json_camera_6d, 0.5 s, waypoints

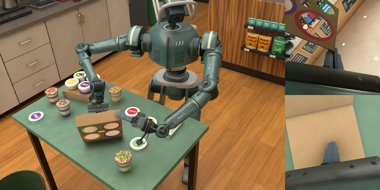R -238 162 1561, 4 99 9, -98 6 -16, 0. L -108 90 1282, -93 -35 -3, 9 -17 -98, 2. Base. Camera 1048, -6 -81 -58
{"right": {"position": [-0.238, 0.162, 1.561], "rotation": [0.167, 0.081, -0.983, -0.985, 0.059, -0.162], "gripper": 0.000}, "left": {"position": [-0.108, 0.090, 1.282], "rotation": [-0.343, 0.920, -0.188, 0.093, -0.166, -0.982], "gripper": 0.002}, "base": [0.000, 0.000, 0.000]}

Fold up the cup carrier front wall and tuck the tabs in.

{"right": {"position": [-0.237, 0.171, 1.567], "rotation": [0.170, 0.088, -0.981, -0.985, 0.055, -0.166], "gripper": 0.000}, "left": {"position": [-0.122, 0.046, 1.344], "rotation": [-0.325, 0.807, -0.493, 0.022, -0.514, -0.857], "gripper": 0.000}, "base": [0.000, 0.000, 0.000]}
